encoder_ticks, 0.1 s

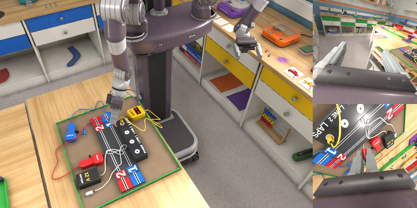R joints 36 14 80 91 17 -35 60, 286 -402 151, 28 -41 -87, 86 -30 42, 13. L joints 78 78 -1 130 -102 -79 152, 306 304 272, 88 -46 -7, -46 -89 -2, 94. Torso joints 848. Base. Camera 1043 -537 1034, -62 29 -73, 44 90 -2
2460,2211,2959,3083,2246,1650,2731,13,2931,2941,2034,3529,891,1144,3777,94,848,0,0,2048

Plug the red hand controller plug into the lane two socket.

2261,2251,3005,3033,2523,1544,2557,0,2929,2969,1988,3552,893,1144,3773,94,849,0,0,2048
